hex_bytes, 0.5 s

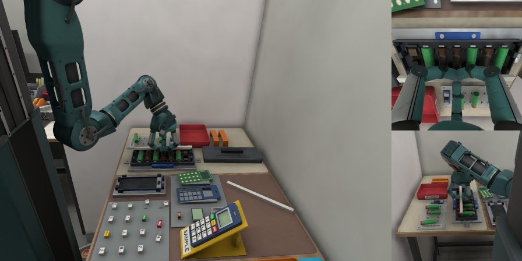R -95 466 716, 0 100 0, -91 0 41, 5, tips 0 -7 136, 5 3 137, -17 10 135. Base. Camera 496, 3 46 89, 100 -5 0

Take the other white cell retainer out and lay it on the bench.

7CF6C46E28027FA88DFFF800800800800800800800800800800800800
